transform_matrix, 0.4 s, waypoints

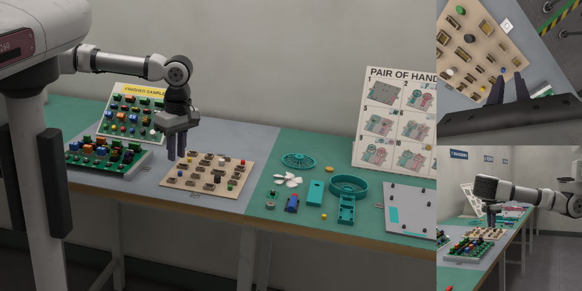R 643 -201 876, 0 1 -100, -86 51 1, 22. Camera -449 -550 1427, 89 19 -41, 23 -97 5
matrix: -0.514 -0.858 -0.001 0.643 -0.858 0.514 0.009 -0.201 -0.007 0.006 -1.000 0.876; gripper: 0.022

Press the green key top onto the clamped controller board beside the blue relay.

matrix: -0.847 -0.532 -0.001 0.629 -0.532 0.847 0.011 -0.334 -0.005 0.010 -1.000 0.860
